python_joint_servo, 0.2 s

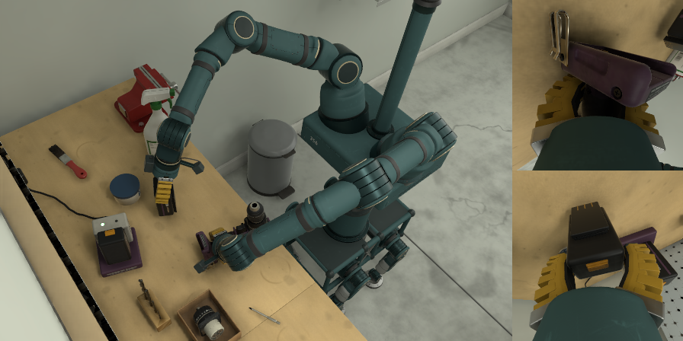R joints 18 51 36 78 -64 56 -114, 709 -182 125, 32 -2 -95, 46 88 14, 63. L joints 2 63 9 69 11 56 -13, 653 16 35, -12 -60 -79, -13 -78 61, 30. Torso joints 222. Camera 998 564 1234, -39 -46 -80, -79 61 3
right.servo_j([0.317, 0.897, 0.626, 1.353, -1.112, 0.969, -1.997])
right.gripper.move(0.063)
left.servo_j([0.039, 1.098, 0.158, 1.198, 0.188, 0.971, -0.221])
left.gripper.move(0.030)
torso.move(0.222)

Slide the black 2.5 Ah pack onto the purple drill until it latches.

right.servo_j([0.264, 0.889, 0.658, 1.253, -1.053, 1.071, -2.062])
right.gripper.move(0.053)
left.servo_j([0.046, 1.110, 0.161, 1.195, 0.190, 0.963, -0.229])
left.gripper.move(0.000)
